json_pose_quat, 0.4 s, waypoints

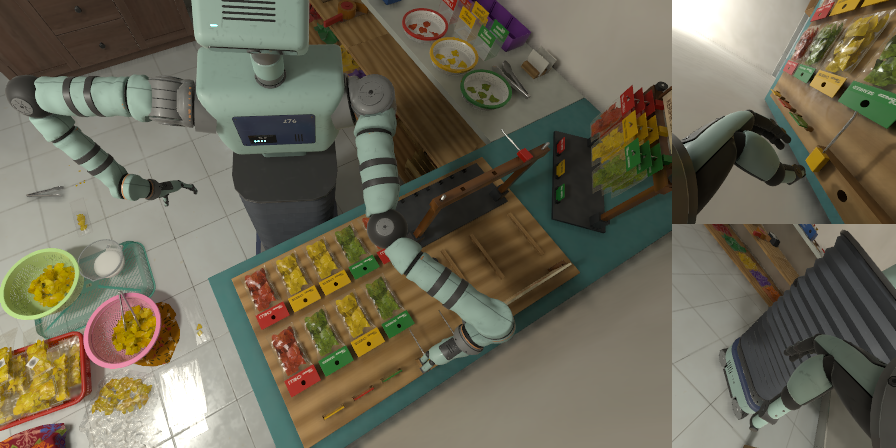R 63 -379 711, 1 0 -100, -50 87 -1, 81, tips 13 -10 103, 18 89 104, 3 90 105. L 648 350 888, 19 8 -98, -40 92 0, 35, tips 13 -16 105, 18 -63 105, 4 -63 105. Base. Camera 655 73 1749, -40 7 -91, 8 100 4
{"right": {"position": [0.063, -0.379, 0.711], "rotation": [0.005, -0.259, 0.966, -0.003], "gripper": 0.081, "thumb": [0.013, -0.010, 0.103], "index": [0.018, 0.089, 0.104], "middle": [0.003, 0.090, 0.105]}, "left": {"position": [0.648, 0.350, 0.888], "rotation": [0.102, -0.203, 0.974, 0.020], "gripper": 0.035, "thumb": [0.013, -0.016, 0.105], "index": [0.018, -0.063, 0.105], "middle": [0.004, -0.063, 0.105]}, "base": [0.000, 0.000, 0.000]}

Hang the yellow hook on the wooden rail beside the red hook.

{"left": {"position": [0.648, 0.351, 0.858], "gripper": 0.034, "middle": [0.004, -0.063, 0.106]}}
